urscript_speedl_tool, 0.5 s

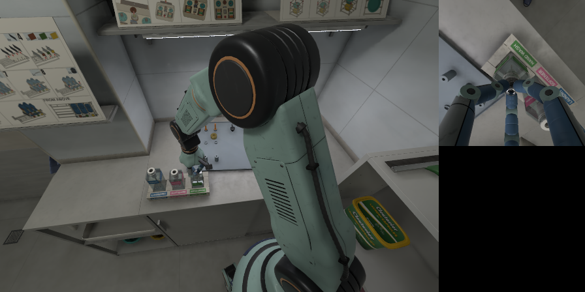R -104 602 374, 1 100 -1, -94 0 -34, 8, tips 0 -13 146, 10 6 146, -11 6 146. Base. Camera 1561, 0 76 65, 100 0 0

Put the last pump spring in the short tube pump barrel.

speedl(in_tool([0.000, 0.000, 0.000, 0.00, 0.00, 0.00]), a=5)
rq_move(224)
set_thumb([0.000, -0.021, 0.006])
set_index([0.021, 0.014, 0.008])
set_middle([-0.021, 0.013, 0.008])
set_base([0.000, 0.000, 0.000])
